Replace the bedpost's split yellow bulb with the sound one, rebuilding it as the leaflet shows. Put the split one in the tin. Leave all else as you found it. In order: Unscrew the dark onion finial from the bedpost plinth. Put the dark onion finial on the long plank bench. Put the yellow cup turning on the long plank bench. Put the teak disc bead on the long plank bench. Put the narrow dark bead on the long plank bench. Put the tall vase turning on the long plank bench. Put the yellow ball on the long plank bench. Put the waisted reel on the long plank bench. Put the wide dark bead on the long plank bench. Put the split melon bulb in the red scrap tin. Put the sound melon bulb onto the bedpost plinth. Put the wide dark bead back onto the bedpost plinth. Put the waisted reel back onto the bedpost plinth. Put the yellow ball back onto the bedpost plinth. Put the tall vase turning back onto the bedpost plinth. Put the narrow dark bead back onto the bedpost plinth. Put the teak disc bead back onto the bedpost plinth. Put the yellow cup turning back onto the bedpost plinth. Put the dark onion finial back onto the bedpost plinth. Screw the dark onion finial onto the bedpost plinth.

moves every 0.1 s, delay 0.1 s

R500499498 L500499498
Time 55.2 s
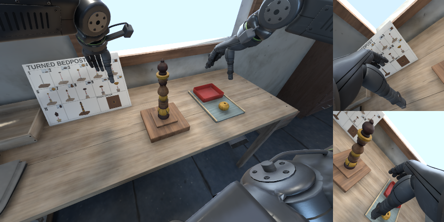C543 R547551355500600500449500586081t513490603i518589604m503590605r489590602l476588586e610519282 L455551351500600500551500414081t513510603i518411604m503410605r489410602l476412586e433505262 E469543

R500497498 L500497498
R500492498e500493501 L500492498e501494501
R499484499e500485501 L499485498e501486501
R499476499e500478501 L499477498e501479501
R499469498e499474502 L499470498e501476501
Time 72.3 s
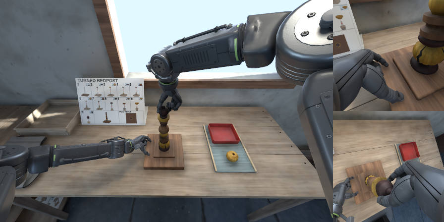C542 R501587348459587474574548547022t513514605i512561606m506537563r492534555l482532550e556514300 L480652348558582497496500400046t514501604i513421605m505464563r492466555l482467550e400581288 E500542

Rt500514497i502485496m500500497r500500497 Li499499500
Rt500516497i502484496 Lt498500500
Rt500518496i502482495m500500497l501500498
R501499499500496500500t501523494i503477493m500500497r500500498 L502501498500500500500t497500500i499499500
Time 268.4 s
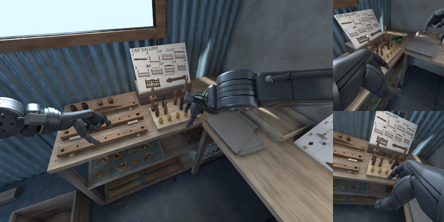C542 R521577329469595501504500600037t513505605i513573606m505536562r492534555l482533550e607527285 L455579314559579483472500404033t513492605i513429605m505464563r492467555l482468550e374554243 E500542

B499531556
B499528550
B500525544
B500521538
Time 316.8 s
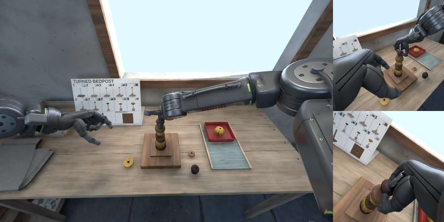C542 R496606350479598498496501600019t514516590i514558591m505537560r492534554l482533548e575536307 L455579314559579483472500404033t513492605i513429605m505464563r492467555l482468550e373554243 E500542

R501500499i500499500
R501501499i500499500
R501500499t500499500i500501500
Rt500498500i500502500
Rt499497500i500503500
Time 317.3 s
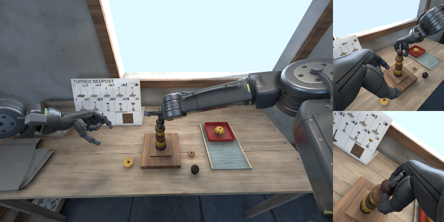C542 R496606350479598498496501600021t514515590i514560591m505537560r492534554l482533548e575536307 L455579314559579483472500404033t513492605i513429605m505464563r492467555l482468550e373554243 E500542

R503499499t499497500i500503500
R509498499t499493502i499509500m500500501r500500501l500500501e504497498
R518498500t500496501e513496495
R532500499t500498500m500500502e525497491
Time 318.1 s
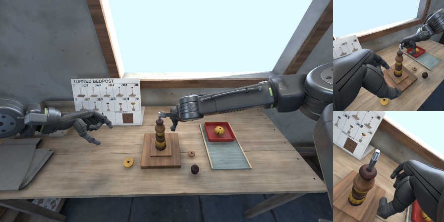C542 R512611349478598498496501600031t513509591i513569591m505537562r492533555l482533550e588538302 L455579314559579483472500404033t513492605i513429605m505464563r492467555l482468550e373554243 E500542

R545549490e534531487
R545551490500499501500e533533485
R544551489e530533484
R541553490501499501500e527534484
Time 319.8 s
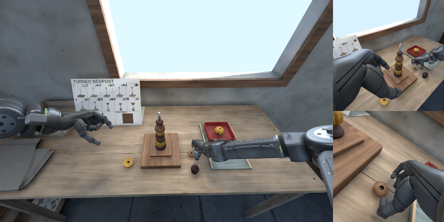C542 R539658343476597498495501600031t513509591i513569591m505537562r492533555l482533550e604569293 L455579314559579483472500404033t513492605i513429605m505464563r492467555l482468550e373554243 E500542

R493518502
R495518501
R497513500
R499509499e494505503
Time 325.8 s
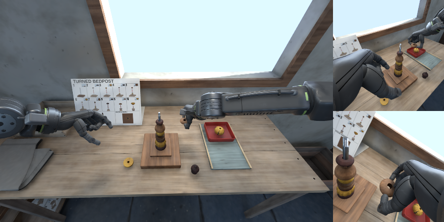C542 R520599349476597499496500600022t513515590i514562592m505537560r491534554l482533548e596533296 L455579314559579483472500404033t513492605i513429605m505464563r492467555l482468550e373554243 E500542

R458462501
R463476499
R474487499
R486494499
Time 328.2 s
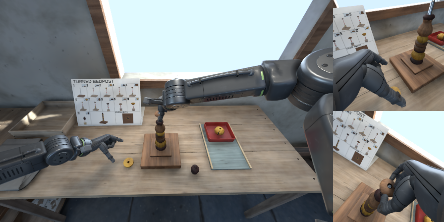C542 R495595350475597498496501600022t513515590i514562592m505537560r491534554l482533548e577531304 L451627328558581494490500400057t513509604i513414605m505464563r492467555l482468550e376564255 E500542

R501511498 L498547510
R501512498 L498547508
R501513499 L498545505
R502513499e497505502 L499540503
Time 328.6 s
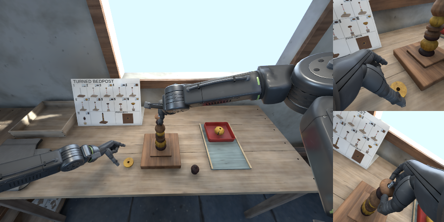C542 R495599349475597498496501600022t513515590i514562592m505537560r491534554l482533548e577534305 L450643332558582497494500400058t513509604i513414605m505464563r492467555l482468550e379572260 E500542

R502511499 L500531501e508517509
R501508499 L500522500e506512507
R501504499 L501512499e503505504
hold
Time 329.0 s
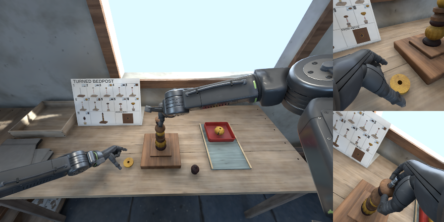C542 R496602349475597498496501600022t513515590i514562592m505537560r491534554l482533548e576534306 L449651332558582497495500400058t513509604i513414605m505464563r492467555l482468550e381577262 E500542

hold
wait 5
R502499498
hold
hold
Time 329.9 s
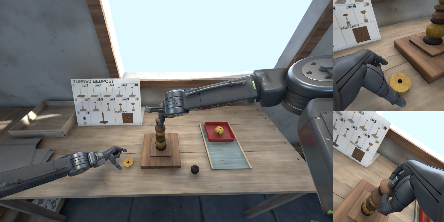C542 R496603349475597498496501600022t513515590i514562592m505537560r491534554l482533548e577535306 L449652332557582497495500400058t513509604i513414605m505464563r492467555l482468550e381577262 E500542

hold
R501498499 L509508498t500495501i500503501
Ri500499500 L516516498t500489501i500509501
Rt500499500i500501500 L517519497t500486500i500512500
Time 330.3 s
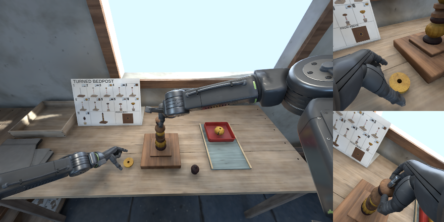C542 R496602349475597498496501600022t513515590i514562592m505537560r491534554l482533548e577534306 L452654332558582497494500400050t513504605i513418606m505464563r492467555l482468550e382579263 E500542

R501500499t500498500i500502500 L512517498t500489500i500510500
R501500499t499498500i500502500 L506511498t500490499i500509499
R502499499t499496500i499505500 Lt500488500i500511500
R509497499t500494503i499508502m500500501r500500501l500500501 Lt500488500i500511500
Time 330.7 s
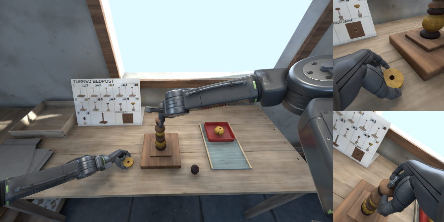C542 R496602349475597498496501600028t512511591i513566592m505537560r491534554l482533548e577534306 L454659332558582497495500400029t513489605i512431605m505464563r492467555l482468550e384584263 E500542

R519496499t501495502m500500502 Lt500498500i500502500
R532496498t500497502r500500501l500500501 Lt500496499i501505499m500500498r500499498l500500498
R543496495500500499500r500500501 Lm500500497r500500497
R547499489496498497500e536494482 Lt500493500i501506500l501500498
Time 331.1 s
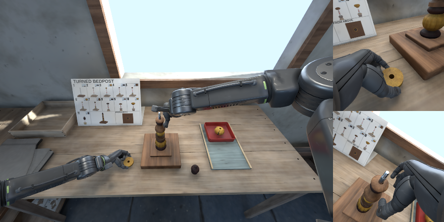C542 R506601349476597498496501600034t513507593i513572594m505537562r491534555l482533549e585534303 L454659332558582497495500400030t513490604i513432605m505463560r492466553l482468548e384584263 E500542

R546502482491496494500 Li500506500m500500497r500500498l501500498
R545506474486494491500
R545508470484494489500l501500501
R539508472486494491500 L501500499m500500498r500499498l500499499
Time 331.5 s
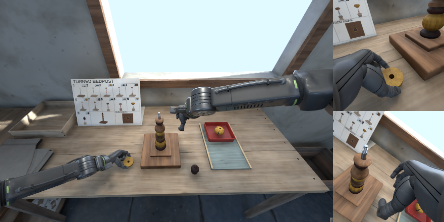C542 R519603342484598485491513599034t513507593i513572594m505537562r491534555l482533549e595532296 L454659332558582497495500400029t513489605i512432605m505463558r492466552l483467547e384584263 E500542

R530506478489495493500l500499501
R518504486
R509502493 Lt499494499m500500499r500499499l500499499
hold
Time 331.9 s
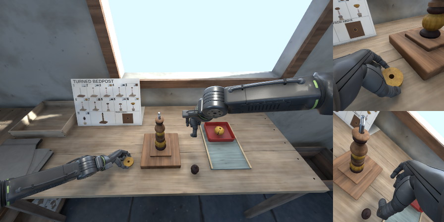C542 R527605336490596476488523597034t512507593i513572594m505537562r491534556l482532550e599532293 L454659332557582497495500400029t513489605i512432605m505463556r492465550l482466546e384584263 E500542

hold
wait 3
Rt501499502i500502503
Rt502494508i499508509
Rt502488510i500513510
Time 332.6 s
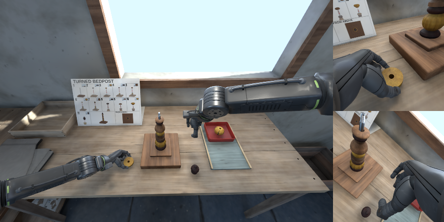C542 R527605336490596475488524596036t513506594i512573596m505537562r491534556l482532550e599532293 L454659332557582497495500400029t513489604i512432605m505463556r492465550l482466545e384584263 E500542

Rt501485507i501511506
Ri501507502
Rt499495500i501504500
Rt498498500i500502500
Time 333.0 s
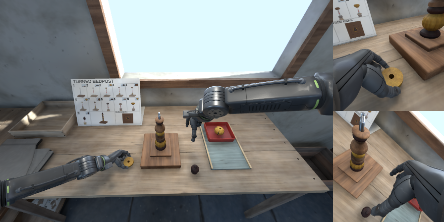C542 R527605336490596475488524596058t514491603i513588604m505537562r491534556l482532550e600532293 L454659332557582497495500400029t513489604i512432605m505463556r492465550l482466545e384584263 E500542

hold
R501500498t499507501i500497501 L500498499
R503506496498499498500t500509501i500492501 L500491499
R506514492496498497500i500490502 L501480499
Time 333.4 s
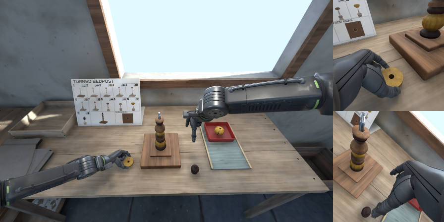C542 R528606335491596474488525596050t513497604i513583605m505537562r491534556l482532550e600532293 L454657332557582497495500400029t512489604i512432605m505463556r492465550l482466545e384584263 E500542

R510529485493495495500t500505500i500494500e497508505 L501462500
R514540480490493493500t500504501i500496501l501500499 L503446500
R516546477488491492500t500507501i500494501m500500498r500500498l501500498 L504436502
R516546478487491491500t500501500i500499500m500500501r500499500l501500500e496525510 L507431505
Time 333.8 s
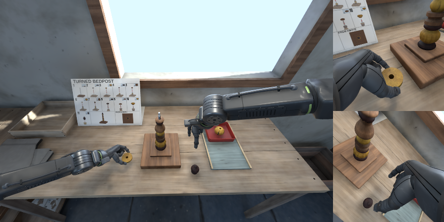C542 R532619329501593463483537591040t513503605i513576606m505537561r492534555l482533549e599535295 L455640333557582497495500400029t512489604i512432605m505463556r492465550l482466545e381575262 E500542

R514544480488492491500t500498499m500500501r500500501e496529510 L511431509500500500500
R512543483489493492500t500497499r500500501l500500501e494529510 L516431513
R510548485493495495500e496535508 L519433517500499500500
R508552488e499541505 L521434519
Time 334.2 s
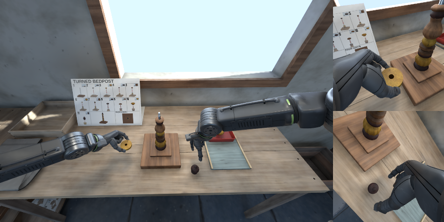C542 R536634323512588453480548585044t513501604i513578606m505537563r492534556l482532550e598545298 L460618338557582498496500400029t512489604i512432605m505463556r492465550l482466545e379567264 E500542

R506546491 L522434520
R504535494 L523435521500499500500
R502521496 L526436521e514484531
R501510498 L529438520e518482535
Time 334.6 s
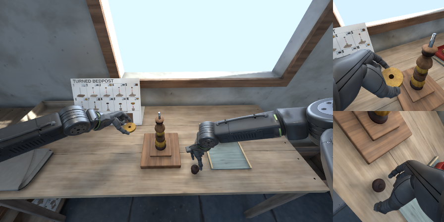C542 R537645321512587453479549585044t513501604i513578606m505537563r492534556l482532550e597555299 L467597345557582498497500400029t512489604i512432605m505463556r492465550l482466545e382563272 E500542

L536444517
L543452514
L542466509
L535480505
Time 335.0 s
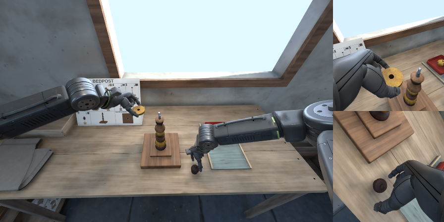C542 R537645321512587453479549585044t513501604i513578606m505537563r492534556l482532550e597555299 L479583349557582498497500400029t512489604i512432605m505463556r492465550l482466545e390558284 E500542

L522490501
hold
L503498499
Lt502494500
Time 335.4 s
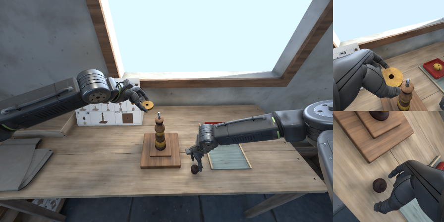C542 R537645321512587453479549585044t513501604i513578606m505537563r492534556l482532550e597555299 L484580350557582498497500400029t512489604i512432605m505463556r492465550l482466545e394557288 E500542

hold
hold
hold
Lt499493499
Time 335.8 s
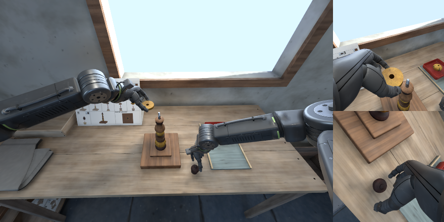C542 R537645321512587453479549585044t513501604i513578606m505537563r492534556l482532550e597555299 L484580350557582498497500400029t514489605i512432605m505463556r492465550l482466545e394557288 E500542

L499500498
hold
hold
R500500499
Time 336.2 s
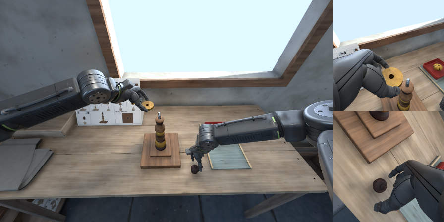C542 R537645321512587453479549585044t513501604i513578606m505537563r492534556l482532550e597555299 L484580350557582498497500400029t513489604i512431605m505463556r492465550l482466545e394557288 E500542

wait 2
R499511500t500507500i500495500 L512500498
R499523500t500512500i500490500 L524501498
R499531500t500513500i500489500 L532503498
R501531500t500511500i500489500 L532504498
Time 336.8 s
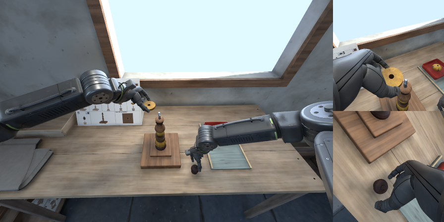C542 R537650322512587453479549585032t513509604i513571606m505537563r492534556l482532550e596559300 L488581350557582498497500400029t513489604i512431605m505463556r492465550l482466545e397558292 E500542

R501521499t500509500i500488500 L523506497e515502513
R500511498t500508500i500488500 L512508497e507501506
Rt500498500i500498500 L504509498
Rt501504499i501497499m500500498r500500499l500501499 L500511498
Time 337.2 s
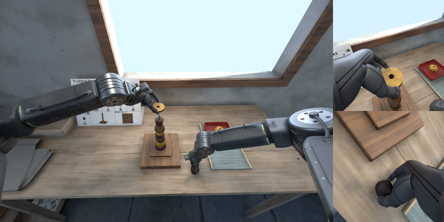C542 R537657322512587453479549585022t512514605i512561606m505537563r492534556l482532550e594563300 L495584349557582498497500400029t513489604i512431605m505463556r492465550l482466545e400559295 E500542

Rt501506499i501496499m500500497r500500497l501500498 L500512499
Rt501510499i500493499l501500498 L500513499
Rm500500497l500500498 L500515499
Rt500507499m500500497r500500498l500500498 L500516499
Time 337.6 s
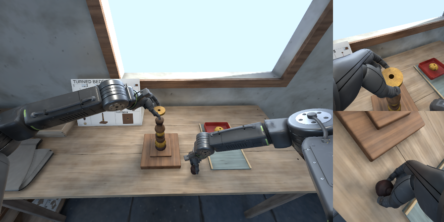C542 R537657322512587453479549585021t512515605i512561606m505537559r492534553l482533548e594563300 L495589349557582498497500400029t513489604i512431605m505463556r492465550l482466545e401561294 E500542

Rr500500498l500500498 L500514499
Rm500500498r500500498l500501498 L500512499
L500509499
L500507499
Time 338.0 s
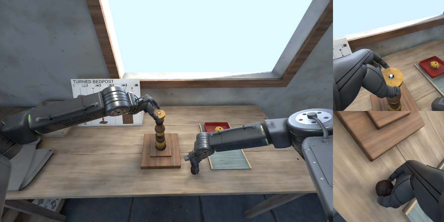C542 R537657322512587453479549585022t512514604i512560606m505537556r492533551l482534546e594563300 L495593349557582498497500400029t513489604i512431605m505463556r492465550l482466545e401564294 E500542

Rr500501499 L500505499
hold
hold
hold
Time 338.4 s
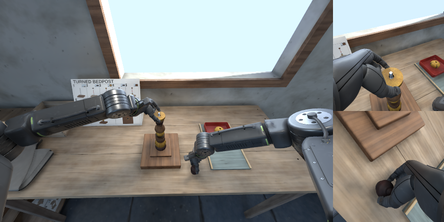C542 R537657322512587453479549585022t512514604i512560606m505537556r492534550l482534545e594563300 L495595349557582498497500400029t513489604i512431605m505463556r492465550l482466545e401564294 E500542

hold
R500495499 Lt500497500i500503500
R500489499 L500498499t500500501i500501500
R500479499 Lt500501500i500499500
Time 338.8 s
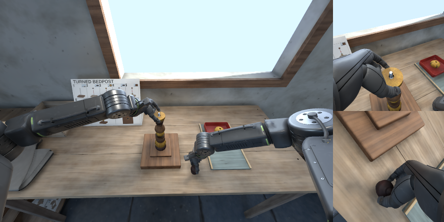C542 R537655322512587453479549585022t512514604i512560606m505537556r492534550l482534545e594562300 L495594349557582498497500400031t513490605i512431605m505463556r492465550l482466545e401564294 E500542

R500468500500496500500e504480499 L500499498t500501500i500498500
R497454500500478500500e505469498 Lt500502499i500497500e501500501
R494443500500458500500e503463498 L500498498t500503500i500497500
R491436501499443500500e500460498 L496493499t500509500i500492500m500500502r500500502l500500501
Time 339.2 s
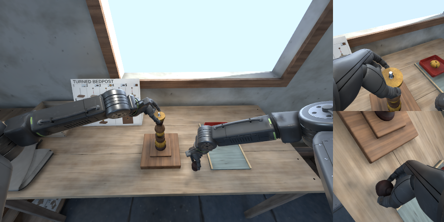C542 R536643322521588457463548579022t512514604i512560606m505537556r492534550l482534545e596553299 L495594349557582498497500400034t512492604i512428605m505463556r492465550l482466545e400564294 E500542

R487434502499436500500 L490488499t500511500i500490500m500500504r500502503l500502502
R483434504499433500500 L481494500m500500505l500501503
R480435506499432500500 L473507499m500500504r500501503l500501503
R477436508499431500500e482477506 L470527499
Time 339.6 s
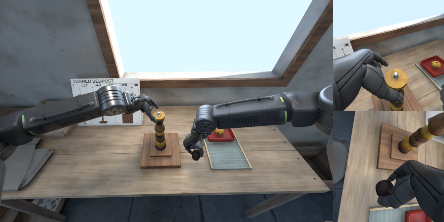C542 R532618325547587486417549526022t512514604i512560606m505537556r492534550l482534545e595542299 L489593349557582498497500400049t512503604i512418605m505464561r492467553l482467549e397562291 E500542

R476437509499431500500e480479507 L470543499
R477438510500432500500e476474506 L471554499m500500501r500500501l501500501
R478438510500432500500e470462503 L472558499r500500501
R478438510499432500500e464450498 L473560499500499500500
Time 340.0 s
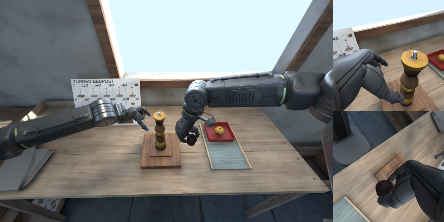C542 R525601329545587518419549467022t512514604i512560606m505537556r492534550l482534545e588533300 L480608349557582498497500400050t512503604i512418605m505464562r492467555l482467550e392568284 E500542

R476440511499432500500e458445494 L474560498
R469446513499433500500e450448492 L477561498
R462454515500433500500e444458493 L483562498500500500500
R453468516500432500500e442478500 L494563499
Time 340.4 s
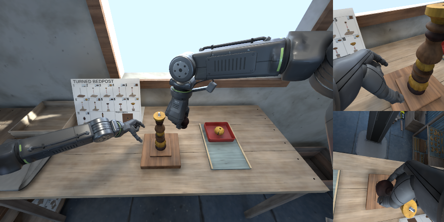C542 R513581336516587546473548417022t512514604i512560606m505537556r492534550l482534545e573516299 L472631350558582498497500400050t512503604i512418605m505464562r492466555l482467550e391576280 E500542

R447481517500432500500e439491503 L504560499
R445493516500432500500e435496502 L511548499
R447499515500436501500e434496497 L512534498
R457501511500453501500e446498495 L509518498
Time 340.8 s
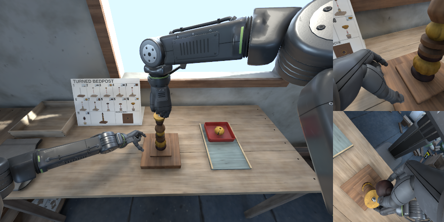C542 R496578341484588545530548417022t512514604i512560606m505537556r492534550l482534545e552513299 L475646349558582498497500400050t512503604i512418605m505464562r492466555l482467550e395585280 E500542

R469501506e461500495
R483500503
R494500501
hold
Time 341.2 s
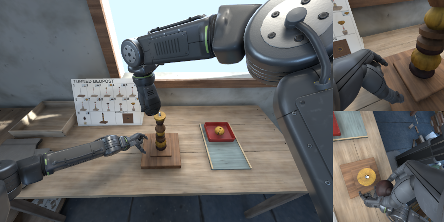C542 R488579343474588540548548426022t512514604i512560606m505537556r492534550l482534545e543513298 L476648349557582498497500400050t512503604i512418605m505464562r492466555l482467550e397587280 E500542

hold
R501500499501500500500
R501499498
hold
